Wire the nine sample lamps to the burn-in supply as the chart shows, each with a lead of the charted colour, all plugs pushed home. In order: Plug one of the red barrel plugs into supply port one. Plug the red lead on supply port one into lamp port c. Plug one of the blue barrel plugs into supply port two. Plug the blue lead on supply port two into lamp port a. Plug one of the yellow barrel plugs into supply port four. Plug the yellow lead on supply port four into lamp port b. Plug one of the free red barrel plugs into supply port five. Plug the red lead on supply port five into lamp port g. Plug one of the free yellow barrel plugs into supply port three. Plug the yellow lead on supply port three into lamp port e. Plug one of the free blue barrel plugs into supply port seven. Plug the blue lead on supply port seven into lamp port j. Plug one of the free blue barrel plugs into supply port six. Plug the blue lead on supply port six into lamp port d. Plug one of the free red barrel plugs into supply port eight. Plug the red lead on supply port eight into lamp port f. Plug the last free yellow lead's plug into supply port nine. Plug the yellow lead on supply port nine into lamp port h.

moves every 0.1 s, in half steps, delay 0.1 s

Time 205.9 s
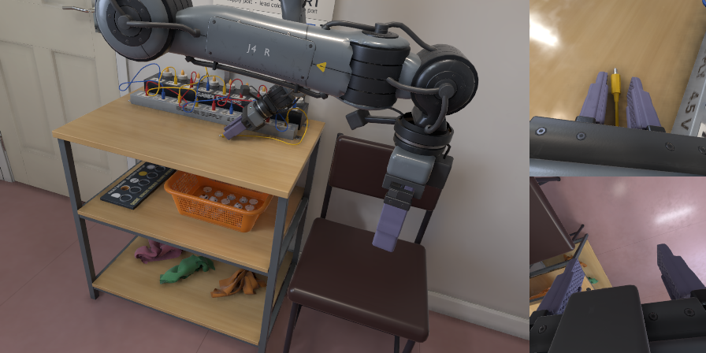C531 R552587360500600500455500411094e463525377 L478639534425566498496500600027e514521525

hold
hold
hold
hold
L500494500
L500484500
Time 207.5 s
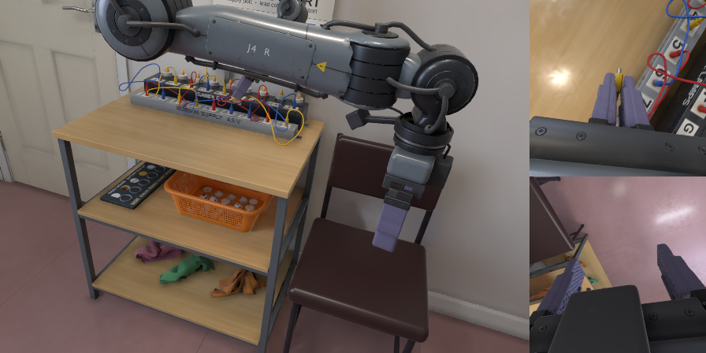C531 R552587360500600500455500411094e463525377 L484610541453588500494497600010e518477565

L547436547507494444500
L548448548507494444500
L548458551507496444500
L549466556508496445500
L553478558508494443500
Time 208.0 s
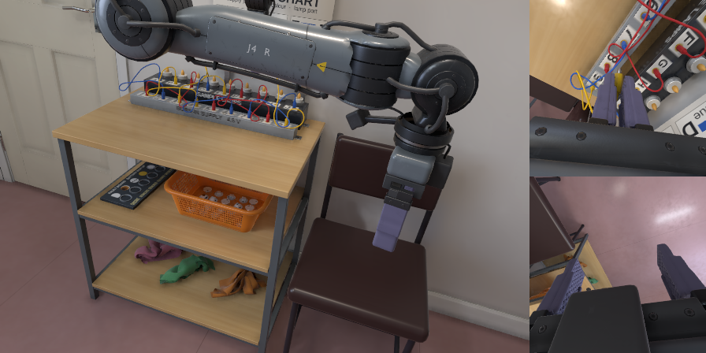C531 R552587360500600500455500411094e463525377 L499591555509600505486497599010e522453569

L555492561510496439500
L555516563510496436500
L551542559509496440500
L536570543507496457500
L524590524505498473500
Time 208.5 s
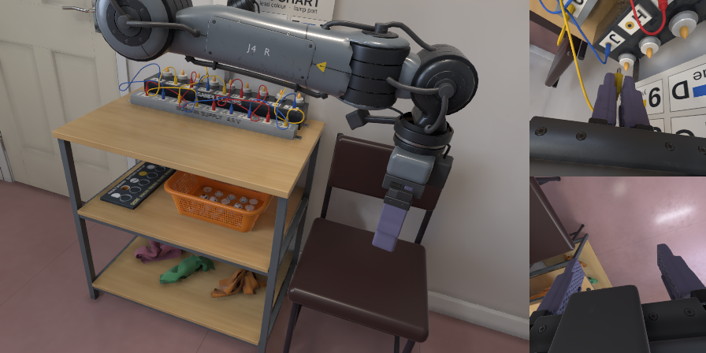C531 R552587360500600500455500411094e463525377 L514595571558580512480500598010e508471571

L513590510503500488500e451590470
L502578503
L500554500
L499532498
L500514500
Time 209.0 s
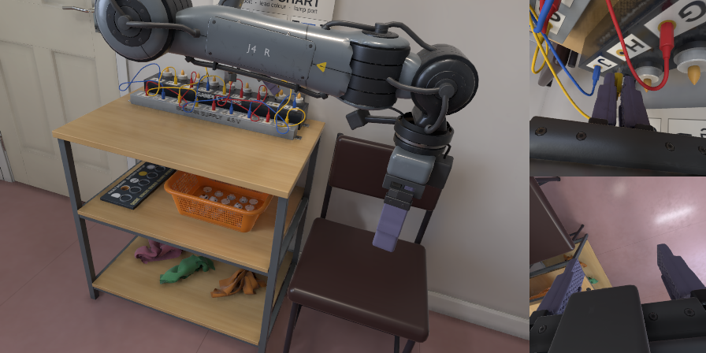C531 R552587360500600500455500411094e463525377 L517614573565575513479500598010e495492565

hold
L500502500
hold
hold
L500508500502500499500
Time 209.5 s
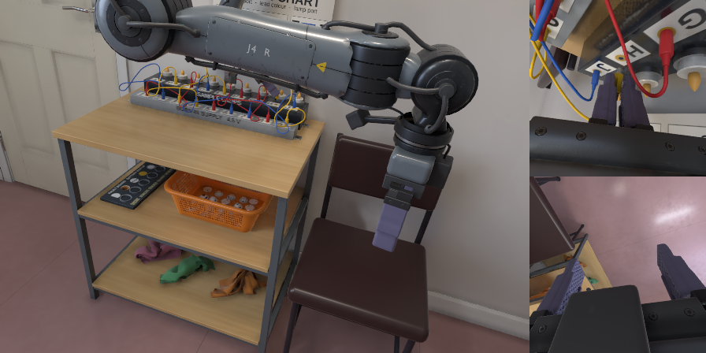C531 R552587360500600500455500411094e463525377 L517616573565575514479500598010e495493564

L500514500
L499514498
L500512500
L500512500
L499514498
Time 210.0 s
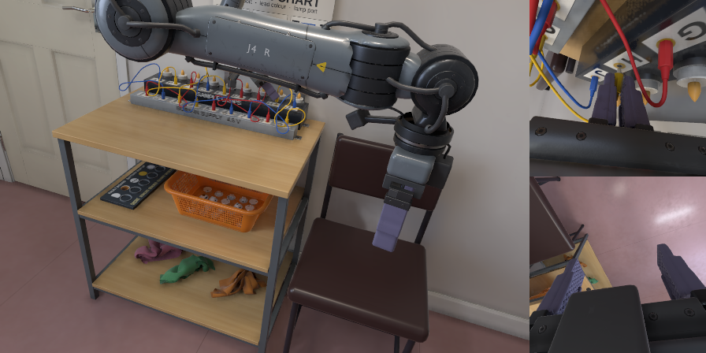C531 R552587360500600500455500411094e463525377 L517619573565574514479500598010e493496563

L496516498501500502500
L492518496501500504500
L492518496
L492520496499502506500
L492516496
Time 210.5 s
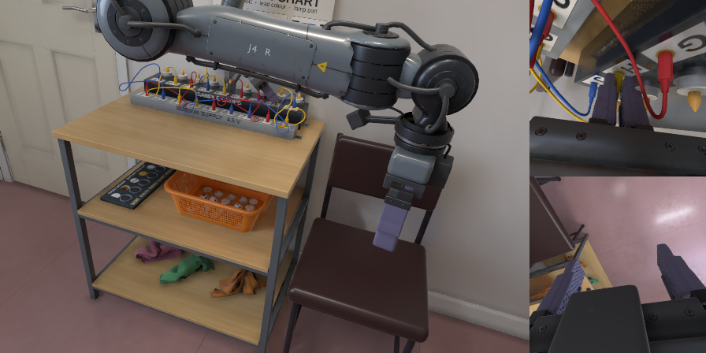C531 R552587360500600500455500411094e463525377 L517622573565574514480499598010e491498561

L492512496499500506500
hold
hold
L496508498500500503500
L500502500500500500513
hold
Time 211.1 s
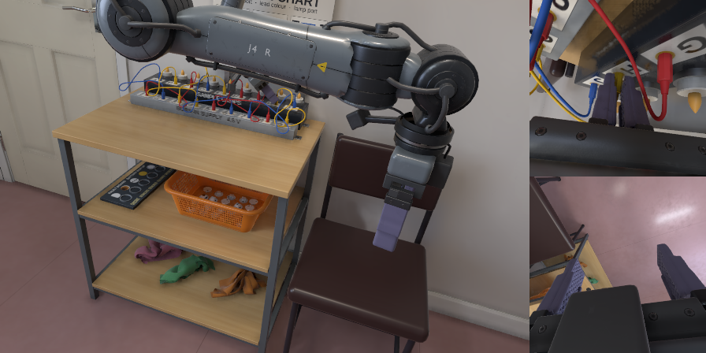C531 R552587360500600500455500411094e463525377 L517622573566574514480499598010e491499561

hold
hold
hold
hold
L500496500
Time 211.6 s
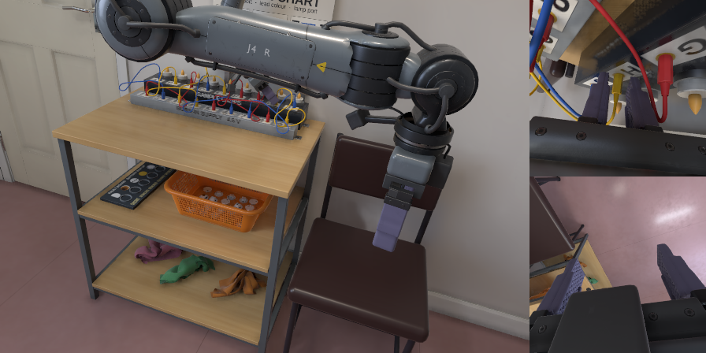C531 R552587360500600500455500411094e463525377 L517622573566574514480499598023e491499561

L494482499
L486462498
L471434495498500501500
L453412492498500504500e526438533
L430410489496498511500
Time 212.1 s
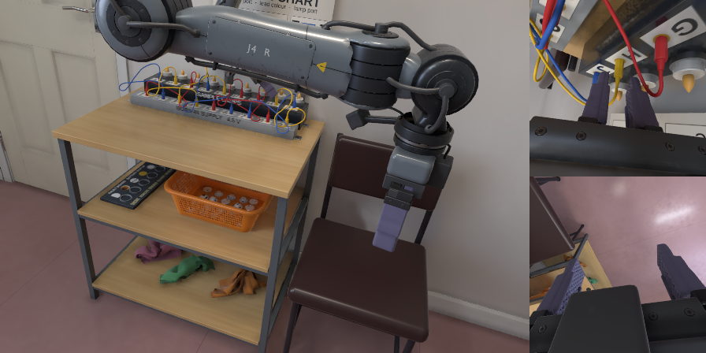C531 R552587360500600500455500411094e463525377 L515616573565574514480499598023e493492565

L413420487494498518500
L398438486490498523500
L389450488490498526514
L385462489490500526500
L383470490490500526540
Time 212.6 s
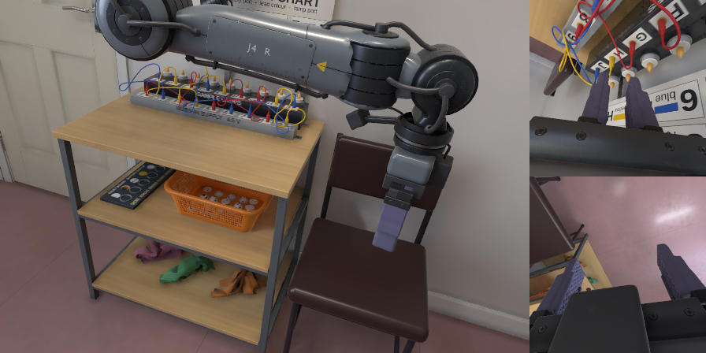C531 R552587360500600500455500411094e463525377 L488593570550586511478501597023e498476572

L381474492490500526540
L381478494493502526540
L379482498494504525540e474510500
L379482498495504522500
L381484497496504521500
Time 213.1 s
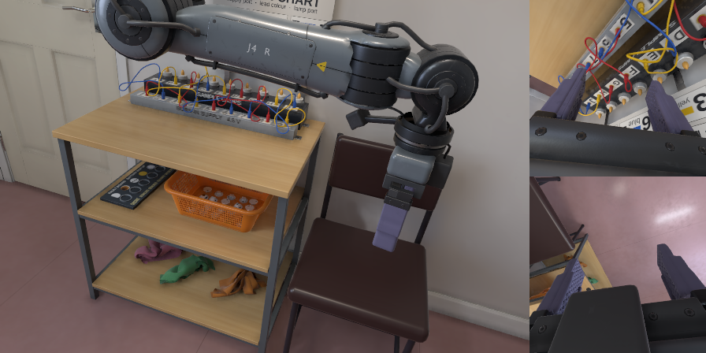C531 R552587360500600500455500411094e463525377 L455586569527596504479502598082e493474573

L379482501499506521500
L392484501499506518500
L409484501500506516500
L436488500500504510500
L463492498501502507500
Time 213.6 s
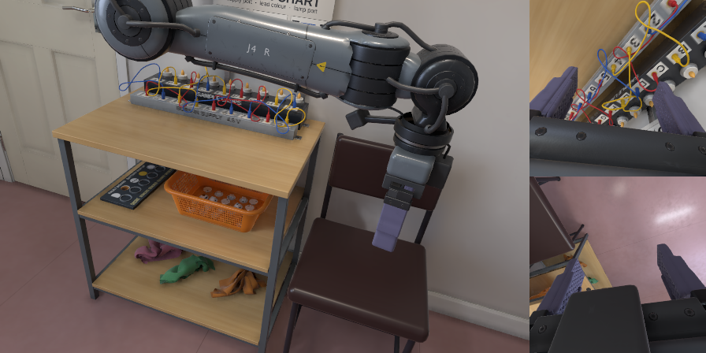C531 R552587360500600500455500411094e463525377 L424581569509600501483501599094e481477573

L484496500
hold
hold
L500500500
hold
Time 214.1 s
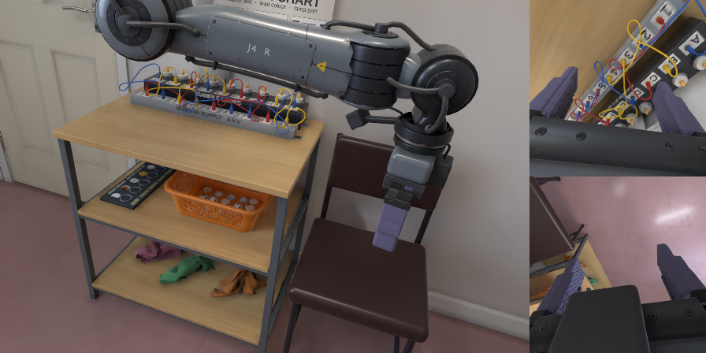C531 R552587360500600500455500411094e463525377 L419580569506600501484500599094e479477573

hold
hold
hold
hold
hold
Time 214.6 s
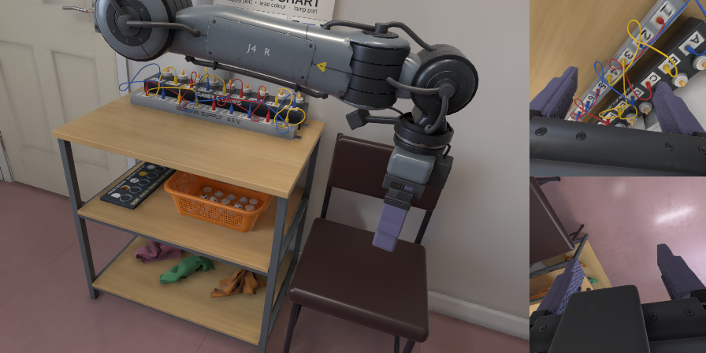C531 R552587360500600500455500411094e463525377 L419580569506600501484500599094e479477573

done
